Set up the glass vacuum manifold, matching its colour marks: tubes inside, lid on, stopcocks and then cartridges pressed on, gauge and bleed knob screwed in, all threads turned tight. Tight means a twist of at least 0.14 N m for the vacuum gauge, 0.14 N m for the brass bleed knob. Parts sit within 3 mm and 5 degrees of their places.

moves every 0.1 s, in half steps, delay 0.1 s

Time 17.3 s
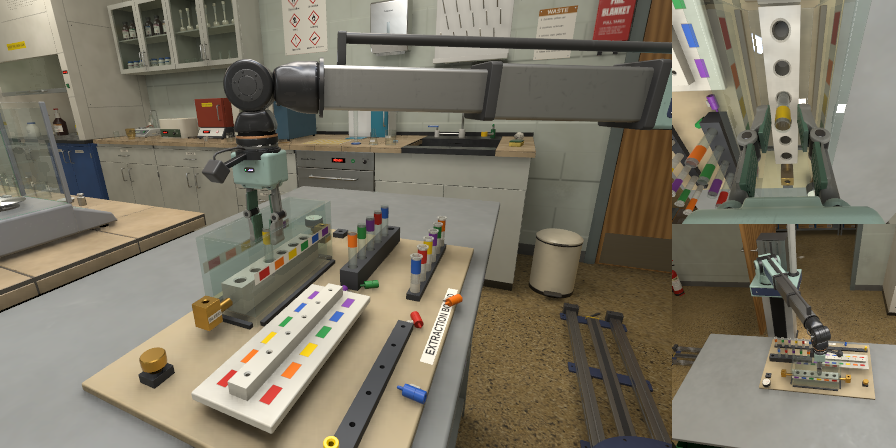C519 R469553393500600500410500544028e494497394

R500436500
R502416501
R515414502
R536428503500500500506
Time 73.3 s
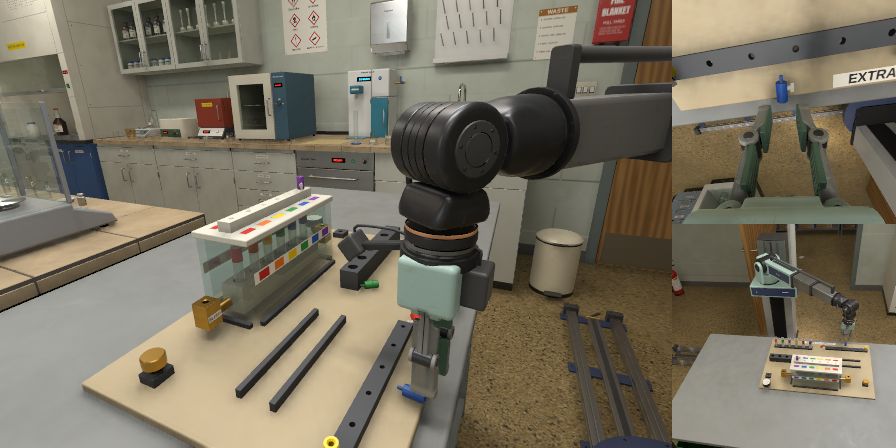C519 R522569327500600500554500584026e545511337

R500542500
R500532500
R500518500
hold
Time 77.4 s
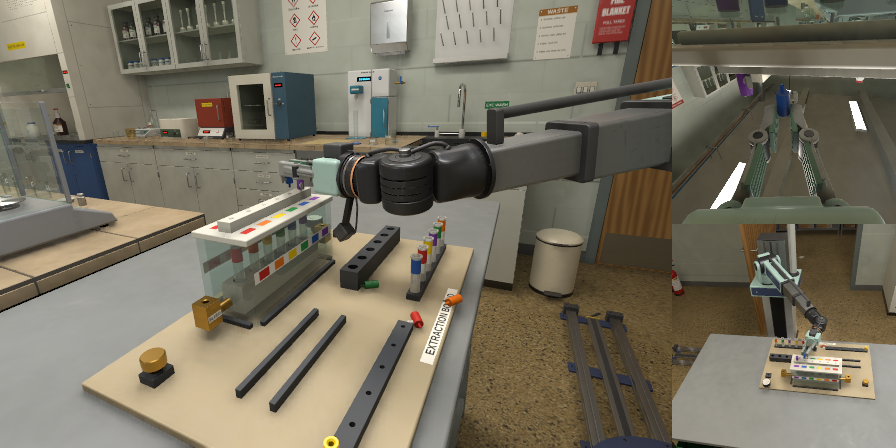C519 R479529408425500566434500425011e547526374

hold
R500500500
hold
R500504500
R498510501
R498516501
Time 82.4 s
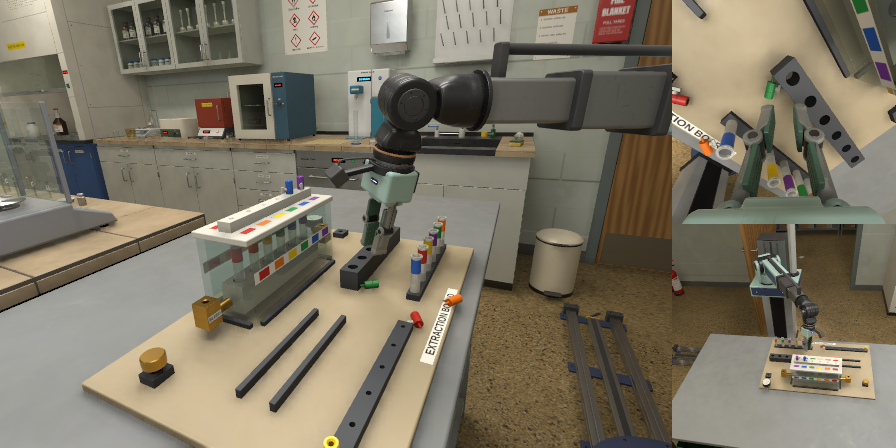C519 R514560392485598512459483590020e549504387

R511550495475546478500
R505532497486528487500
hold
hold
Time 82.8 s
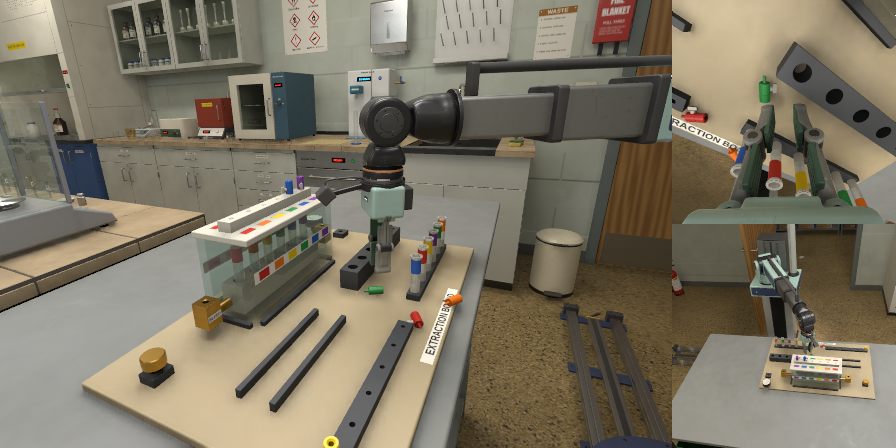C519 R516567391498600500482499598020e542509392

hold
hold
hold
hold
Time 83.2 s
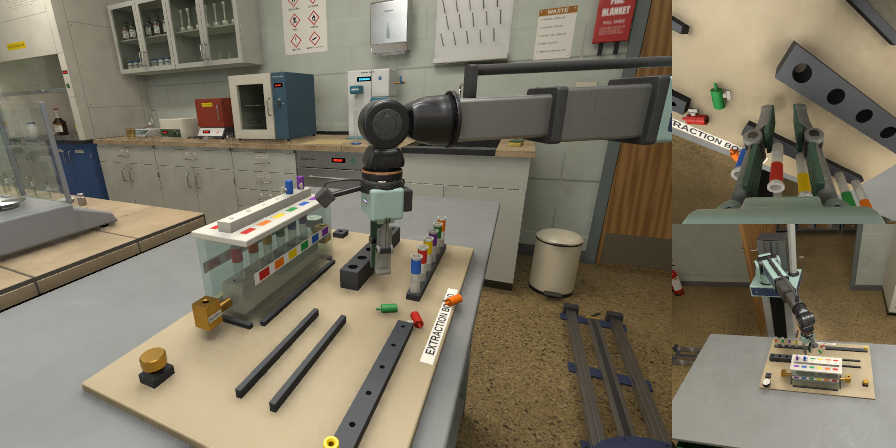C519 R516567391499600500484500599020e542510393

R501486496500502500500
R501472487500506500506
R507464463499512498500
R515468438499516498500
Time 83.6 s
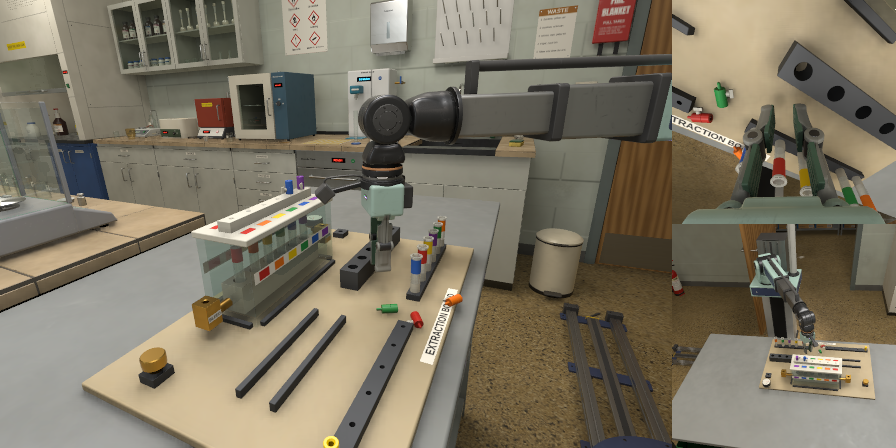C519 R516565390499600500485500599020e542509392

R520488420499520498500
R521508416499522498500
R516524434499518498500
R509530456500514500500
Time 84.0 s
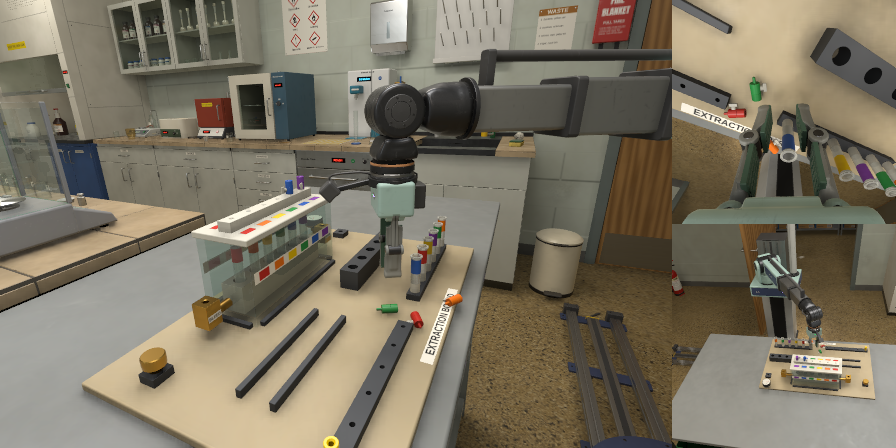C519 R519563379500600500496500600026e544506384

R503524481
R502514491
hold
hold
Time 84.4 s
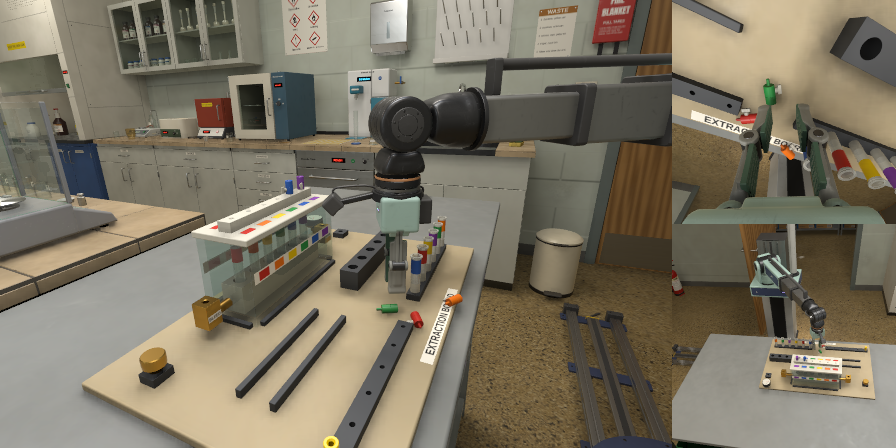C519 R520567375500600500500500600026e545509379

hold
R499502498499500498505
R498504494499498498500
R495506489499496498500
R494506485498494501500
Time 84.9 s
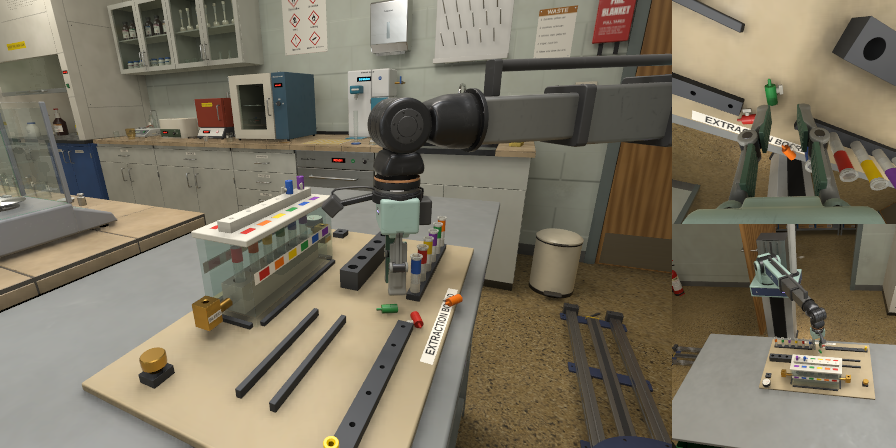C519 R520567375500600500500500600031e544510379

R494510485498494501500
R495516487
R496530493500496500500
R497540497
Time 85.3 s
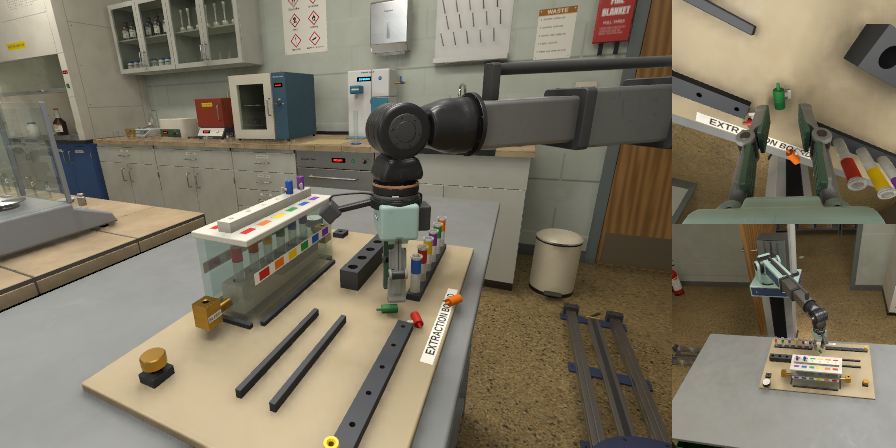C519 R519569372500600499497501600031e544511377

R498538499
R500530500
hold
R500508500
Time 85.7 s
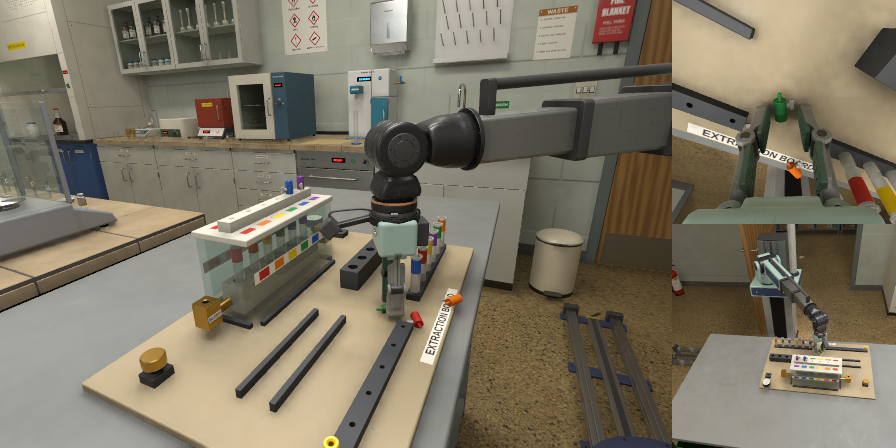C519 R519574372500600499496501600031e543516376

hold
R500502500500500500469
hold
hold
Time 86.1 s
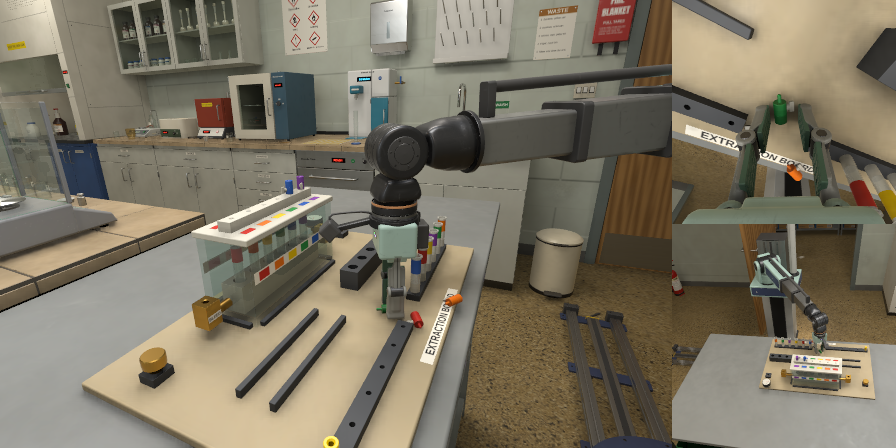C519 R519575372500600499496501600025e543517376

hold
hold
hold
R500484500
R498464501502498501500
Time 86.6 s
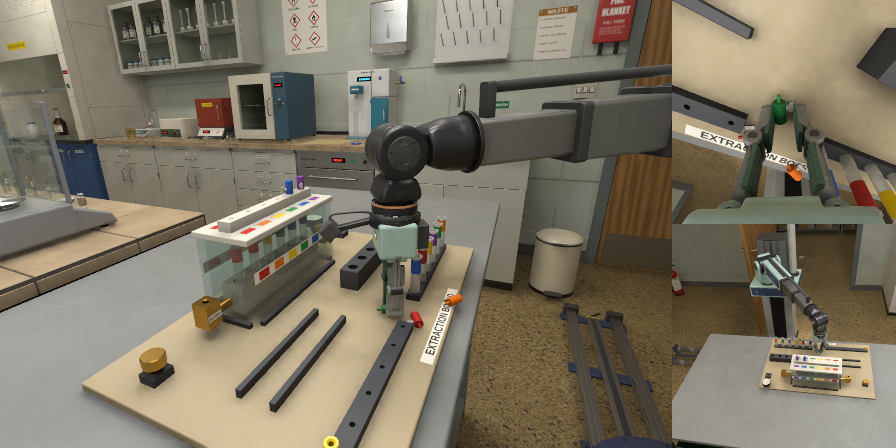C519 R519575372500600499496501600020e543517376

R491444506508486506500
R482430511516470514500
R470426518528446521500
R461426525541426529500
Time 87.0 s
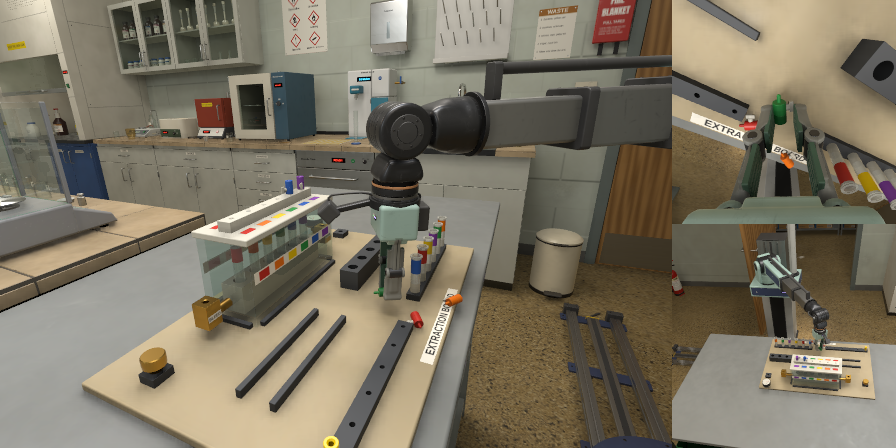C519 R517567373496600504487496599020e544511376

R452430529553414529500
R447432533563408529500
R441434536573406524500
R439438537580408520500
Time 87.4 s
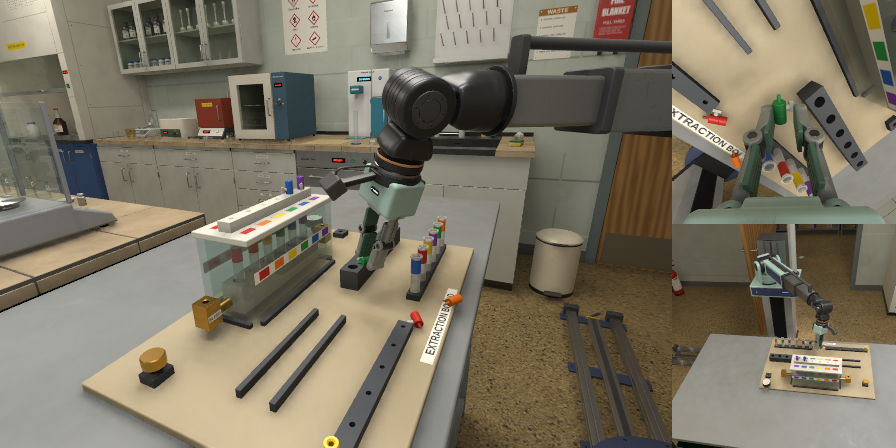C519 R510556378474594524449466579020e548504370

R435440538587412514500
R434444538591418509500
R434446538598424503500
R434446538601430498500
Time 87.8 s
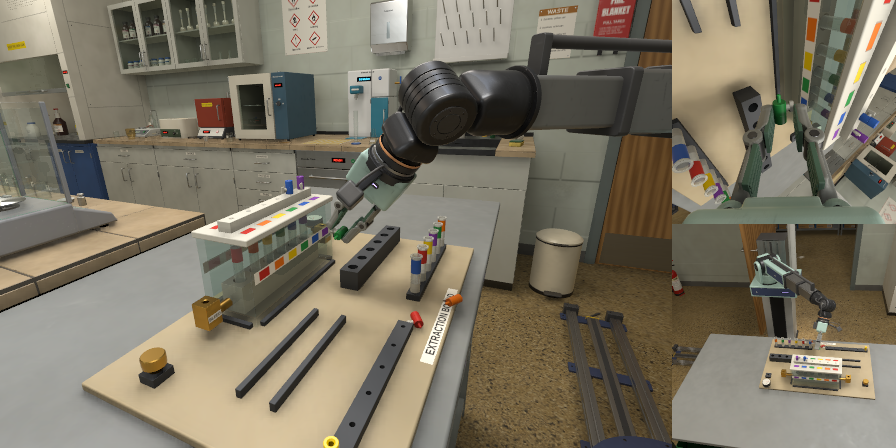C519 R500547384451574545427436525020e552504365

R434446538606438495500
R434446538610444492500
R432450539615454488500
R432452539616462486500
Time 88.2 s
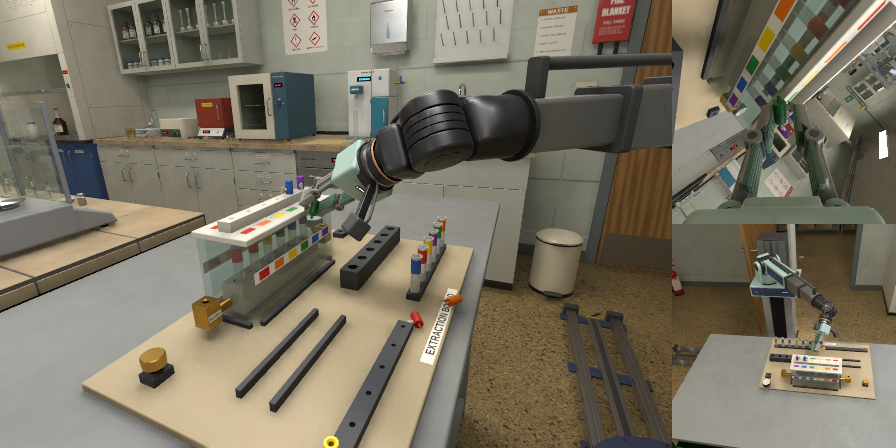C519 R489538390434545560427442464020e551511362

R432456539614472485500
R434462538606480485500
R444478531586488488500
R457492524564494491500
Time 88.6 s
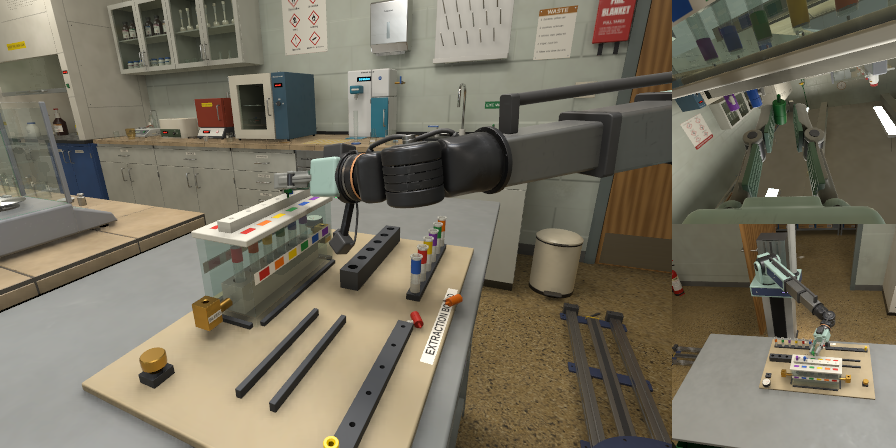C519 R479532396426512567432481429020e546521364

R474502513538498494500
hold
hold
hold
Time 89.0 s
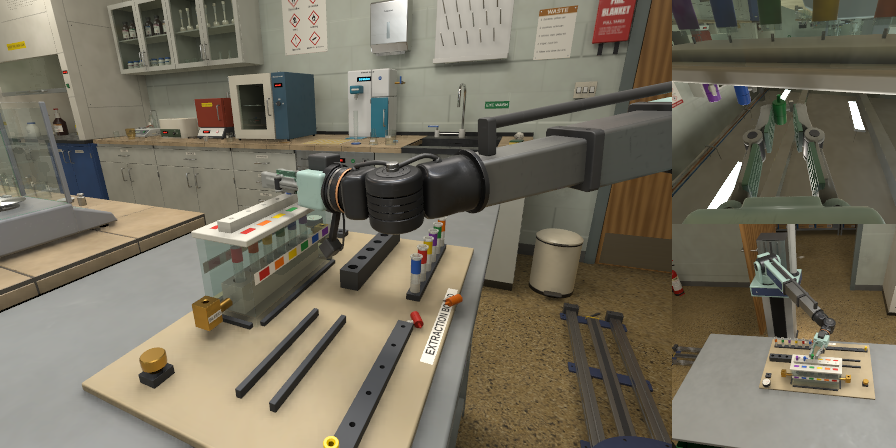C519 R474531398425500567433499425020e541528366

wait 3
R501506502
R501510502
R501516502
R501520502
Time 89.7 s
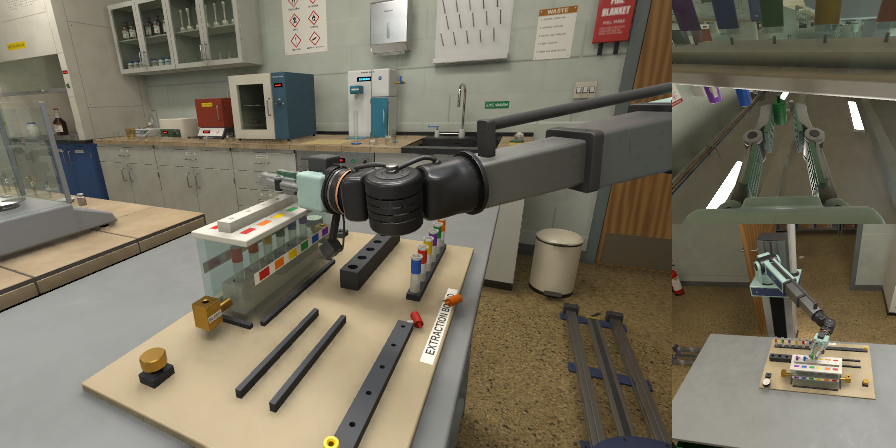C519 R474532398426500567433500426020e541529366

R500524500
R500524500
R500526500
R500526500
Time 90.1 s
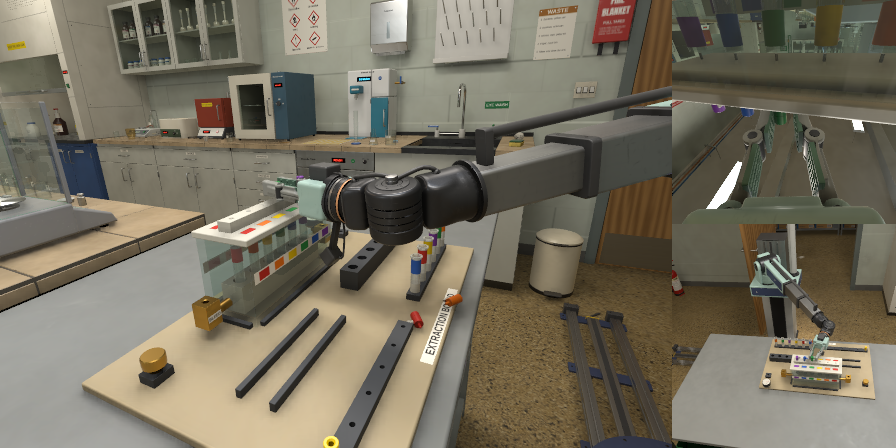C519 R474535399426500567433500426020e541532366

R500524500500500500500
R500526500
hold
hold
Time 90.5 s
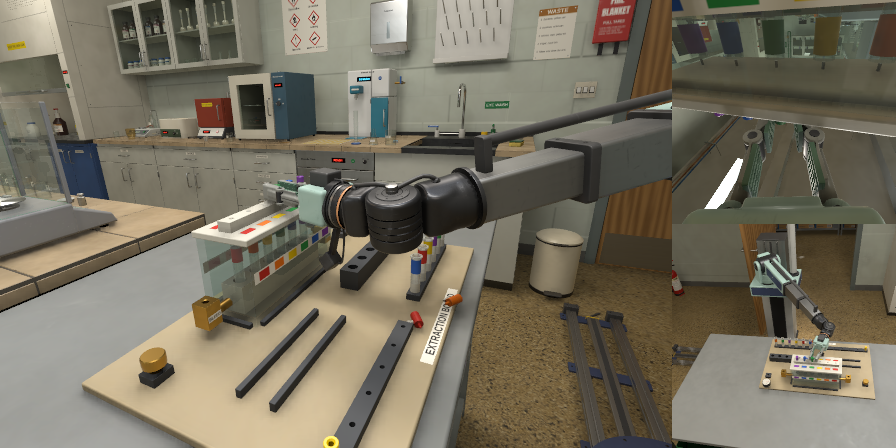C519 R474536398425497567433500425020e541534366

R500516500
R500510500
R500506500
R500504500
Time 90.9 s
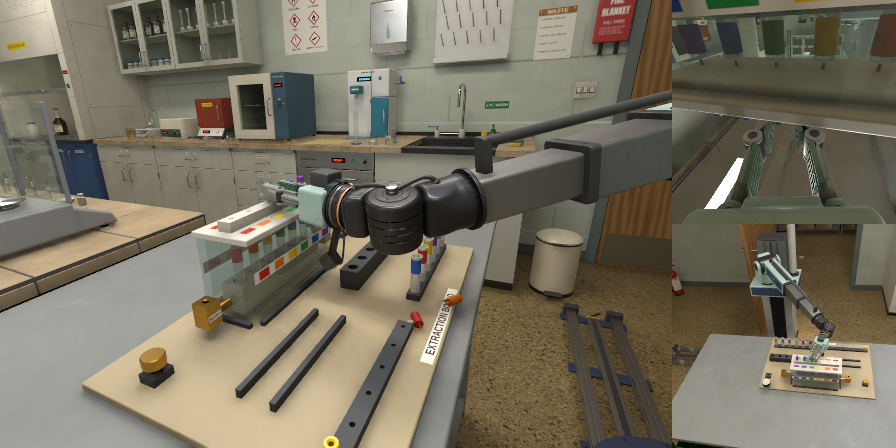C519 R474536398425497566434500425020e541534366

hold
hold
R500504500499500498510
R500504500499500498509
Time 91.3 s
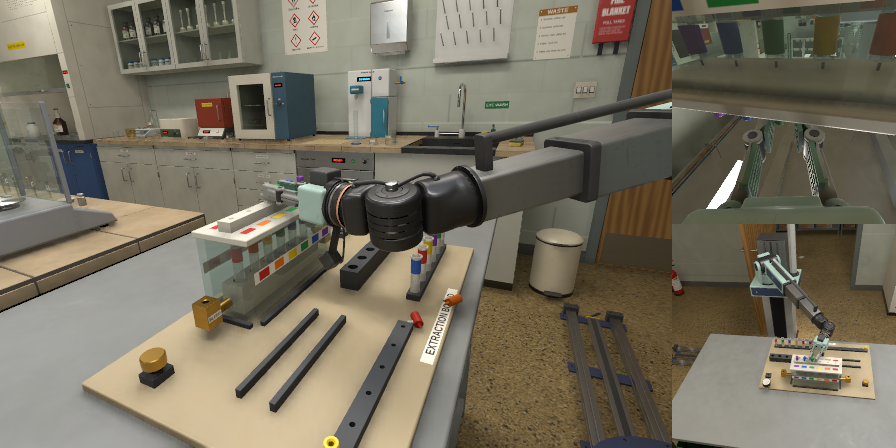C519 R474536398425499567433499425020e541533366

hold
hold
R502498499
R511488493
